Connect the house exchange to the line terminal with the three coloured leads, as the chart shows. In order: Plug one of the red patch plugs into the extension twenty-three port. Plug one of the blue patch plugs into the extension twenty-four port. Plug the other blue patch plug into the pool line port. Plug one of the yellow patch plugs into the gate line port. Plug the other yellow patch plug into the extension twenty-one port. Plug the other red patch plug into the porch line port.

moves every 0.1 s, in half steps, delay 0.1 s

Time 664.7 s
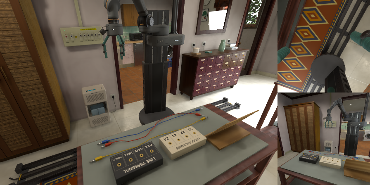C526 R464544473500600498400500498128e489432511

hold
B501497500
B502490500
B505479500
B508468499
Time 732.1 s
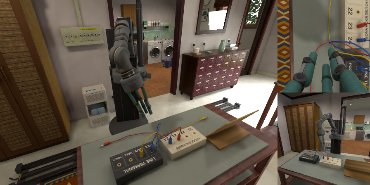C526 R512595392538592493583462458027e483500450

R565502531531524493500
R569504528531524493500
R568504523530524495500
R569506521528524494500
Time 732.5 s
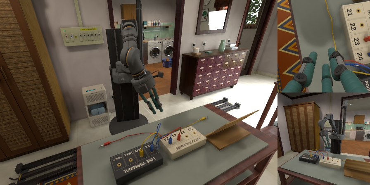C526 R526596397542591506572472436027e489503446

R571508518528526494500
R570508513528526494500
R571508511528524494500
R569510510528524494500
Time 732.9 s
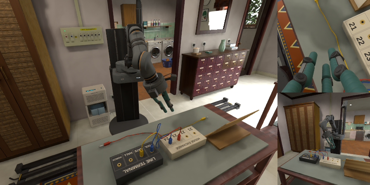C526 R542598400547587517557485419027e495509441

R570512509528524494500
R570514509529524492500
R570516509529526492500
R567520510526526493500
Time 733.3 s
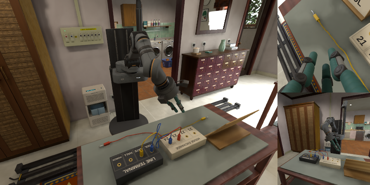C526 R555601402554580526543500410027e501519436

R567524510526524493500
R565528511528524494500
R561532509528526494500
R558536510528526494500
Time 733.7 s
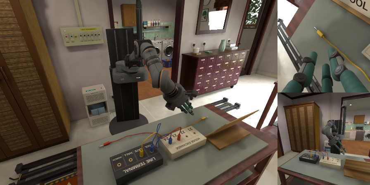C526 R569607404562572531526519405027e506529432

R553540513526524493500
R543542511526524493500
R531536508521522496500
R517526505514516497500
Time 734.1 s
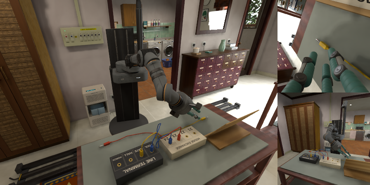C526 R579616407570563533510537408027e510538430

R509514504510508497500
hold
hold
hold
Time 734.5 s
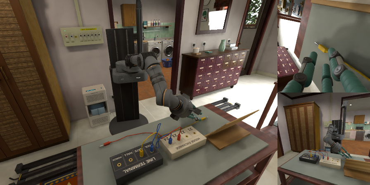C526 R579617407572561534509540409027e510541430

hold
R507504503
R517506507
R527508513
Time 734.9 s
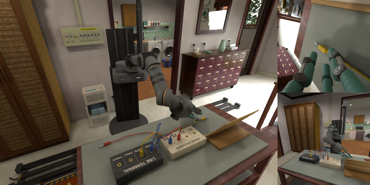C526 R582618408572561534509540409027e511541430

R531512515
R529516514
R526516510
R517514507
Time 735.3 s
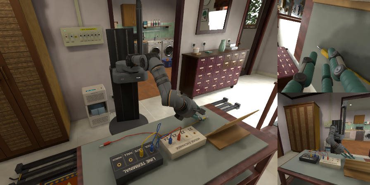C526 R588621411572561534509540409027e515543431

R509510504500500500473
R504506501
R502504501
hold
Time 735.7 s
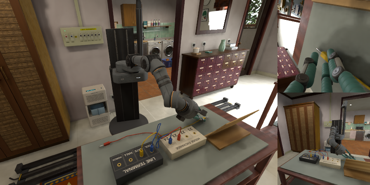C526 R588622411572561534509540409016e516545432

hold
hold
R500494500
R500484500497500501500e505488509
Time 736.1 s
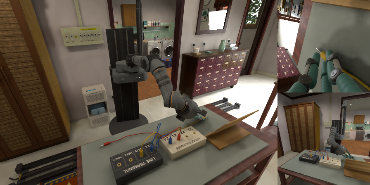C526 R588622411572561534509540409015e516544432

R498470499492496503500
R497462501486490507500
R496454500480486513500
R496452500476482516500
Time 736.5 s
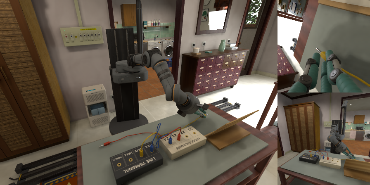C526 R588614411566568531512532406014e518536435

R494452500472480517500
R491456496472480517500
R484458496471480519500
R481460493471480519500
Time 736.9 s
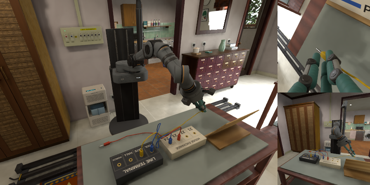C526 R585603410550583523525511404014e521525442

R476462490472480517500
R472468489472480517500
R467474487471480519500
R465478486471480519500
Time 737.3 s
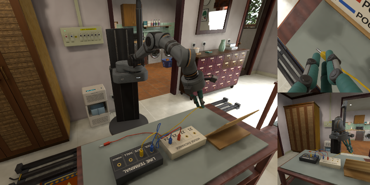C526 R579597408537592510539495408014e522516449

R461484484471480519500
R460488482471480519500
R461492480471480519500
R463492479471482519500
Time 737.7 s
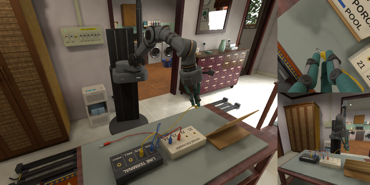C526 R570594403524597494553482417014e522509456

R465492475472482517500
R467494470471480519500
R473496465471480519500
R481498462471480519500
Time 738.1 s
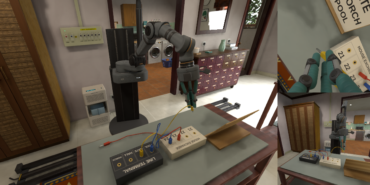C526 R564593397514596476568473431014e522505461

R487500458471482519500
R492502456471482519500
R499506454470480516500
R503510456470480516500
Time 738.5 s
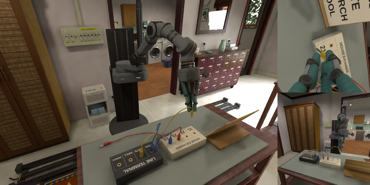C526 R562594387507590457580470449014e525505463

R504518458469482518500
R502524462472482517500
R504528469477484514500
R502532479483488510500
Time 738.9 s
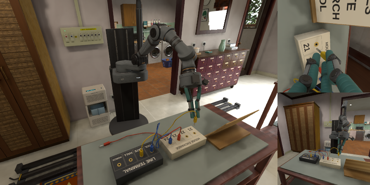C526 R563598380503582443589472463014e530510465

R502526490490494504500
R500516496
hold
R498504499
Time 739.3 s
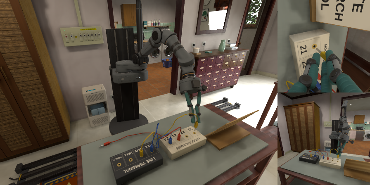C526 R563602378503580440590472467014e532512465

hold
hold
hold
hold
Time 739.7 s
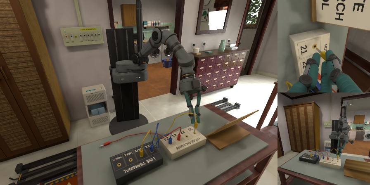C526 R563603379503580440590472467014e532512465

hold
hold
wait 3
R503504499
R503508499
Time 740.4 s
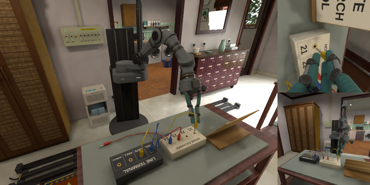C526 R563603379503580440590472467014e532513465

R503512499
R500514500
R500516500
R500516500
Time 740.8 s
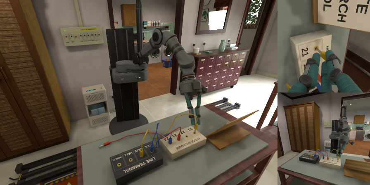C526 R563606378503580440590472467014e533515464

R500510500
hold
hold
R500508500
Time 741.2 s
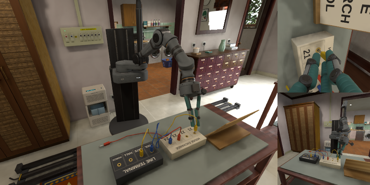C526 R563607378503580440590472467014e534515464

R500518500
R500526500
R500528500
R500530500
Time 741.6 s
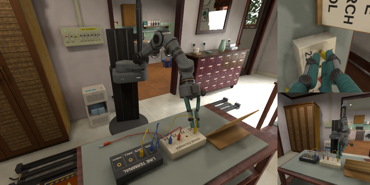C526 R563610379503579439590471467014e534518464

R500534500
R501530498
R501532498
R501532498
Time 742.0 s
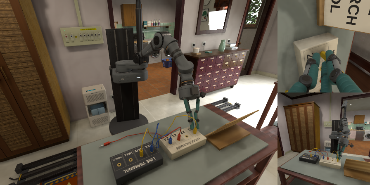C526 R563611379503578438590471467014e535519464

hold
hold
R501522498
R501514498
R501504498
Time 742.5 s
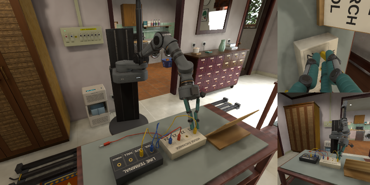C526 R563611379503579439590471467014e535519464

R501496498
hold
R500496500
hold
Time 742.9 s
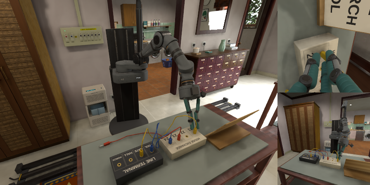C526 R563611378503580440590472467014e534518463

hold
R500500500
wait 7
R500500500500500500513
hold
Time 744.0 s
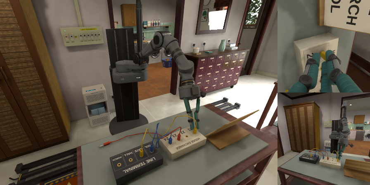C526 R563611378503580440590472467015e534518463

hold
hold
hold
hold
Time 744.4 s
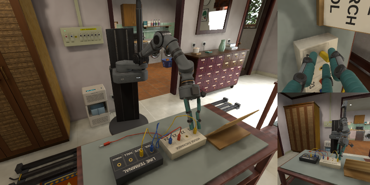C526 R563611378503580440590471467027e534518463

R499500502
R499494508
R497486518
R494478532499498502500
R487476544500496504500
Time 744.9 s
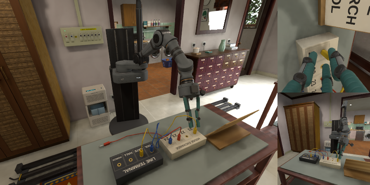C526 R562608382503580440590472468027e534515467

R477474547504492510500
R468474543510486517500
R459476537513480522500
R451480532516476526500
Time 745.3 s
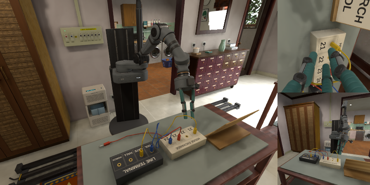C526 R556603392500583444596483476027e530506472

R445484523517476526500
R440488515517476526500
R438492510515474527500
R436494504515474527500
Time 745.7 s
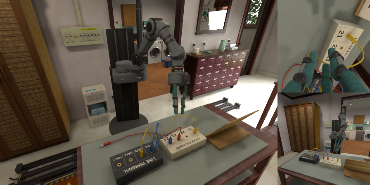C526 R544599396493588453600504494027e523500471

R436496498515476527500
R438498494516476526500
R438498493516476526500
R438500488515476527500
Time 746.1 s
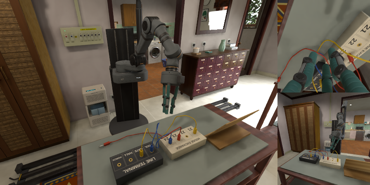C526 R528598395483591462595525516027e517499466

R439502486515476527500
R439502484515476527500
R441502485515474527500
R442506483516474526500
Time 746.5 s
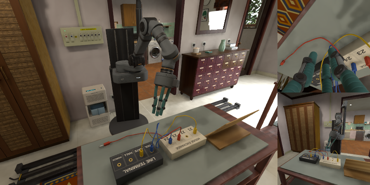C526 R516599392471590468584540537027e514501460

R443506481514476525500
R440506482513476527500
R442506483513476527500
R444508484513476527500
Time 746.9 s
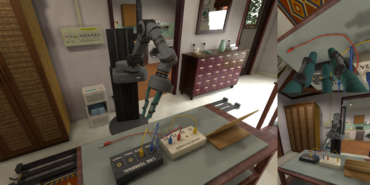C526 R505600388461587471569548554027e511503455

R442510483513476527500
R443510481515474527500
R445512482515476527500
R447514483514476525500
